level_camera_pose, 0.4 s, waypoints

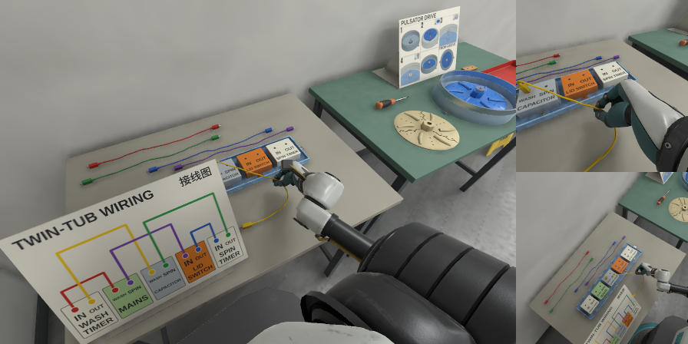R 62 616 471, -56 81 16, 28 0 96, 0, tips 15 43 124, 24 49 125, 6 45 63, -10 43 56, -22 42 51. Base. Camera 677, 0 77 64, 100 0 0
R516654368444581516528500596000t500500500i500500500m500500500r500500500l500500500 B500500500

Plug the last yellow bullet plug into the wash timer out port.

R515655368443581516527500596000t500491500i493509500m500498507r500498506l500498505
